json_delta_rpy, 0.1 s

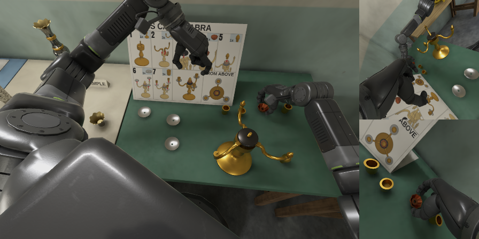R 594 16 27, 0 0 -100, 72 70 0, 47, tips 15 17 124, 23 78 125, 6 79 125, -10 41 66, -21 39 59. L 423 259 222, 0 0 -100, -20 98 0, 40, tips 15 -9 116, 15 -84 117, 6 -44 74, -10 -40 66, -21 -39 59. Base. Head 35 57. Camera 69 43 610, 41 32 -85, 58 -82 -2

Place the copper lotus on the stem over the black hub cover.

{"right": {"position": {"x": 0.8, "y": 0.0, "z": -0.9}, "grip": 0.22, "thumb": {"thumb_x": 0.0, "thumb_y": 2.2, "thumb_z": 0.0}, "index": {"index_x": 0.0, "index_y": -2.4, "index_z": 0.1}, "middle": {"middle_x": 0.0, "middle_y": -2.4, "middle_z": 0.0}}, "left": {"grip": 0.42}}
